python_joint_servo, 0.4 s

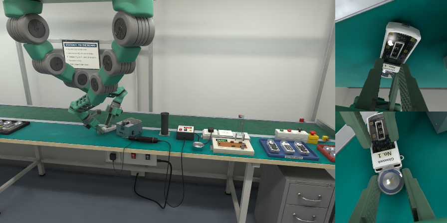R joints -62 40 -3 27 117 81 81, 392 189 12, 54 -26 -80, -44 -90 0, 36. L joints -13 26 18 29 128 127 -59, 435 167 38, -45 23 -87, -45 -89 0, 26. Torso joints 410. Base. Camera -784 -580 599, 92 25 -31, 27 -96 2
right.servo_j([-1.079, 0.696, -0.046, 0.474, 2.040, 1.418, 1.420])
right.gripper.move(0.036)
left.servo_j([-0.223, 0.446, 0.317, 0.505, 2.227, 2.222, -1.025])
left.gripper.move(0.026)
torso.move(0.410)
base.move(0.000, 0.000, 0.000)

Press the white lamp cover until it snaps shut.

right.servo_j([-1.078, 0.695, -0.046, 0.474, 2.040, 1.418, 1.419])
right.gripper.move(0.000)
left.servo_j([-0.223, 0.477, 0.276, 0.491, 2.251, 2.185, -0.998])
